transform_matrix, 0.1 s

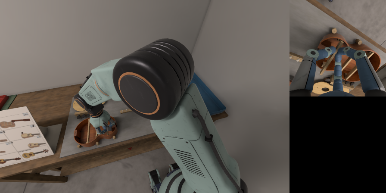R 338 339 90, -9 1 -100, -1 100 1, 4, tips 0 -14 146, 7 4 144, -6 4 145. Base. Camera 47 190 667, 62 -16 -77, -26 -97 0
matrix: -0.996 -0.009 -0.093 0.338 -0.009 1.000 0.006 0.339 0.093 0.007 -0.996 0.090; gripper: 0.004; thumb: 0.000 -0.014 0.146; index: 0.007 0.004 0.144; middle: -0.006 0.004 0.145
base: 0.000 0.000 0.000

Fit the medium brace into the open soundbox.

matrix: -0.993 -0.018 -0.116 0.338 -0.020 1.000 0.008 0.342 0.116 0.010 -0.993 0.082; gripper: 0.000; thumb: 0.000 -0.004 0.141; index: 0.005 -0.002 0.142; middle: -0.002 -0.006 0.141
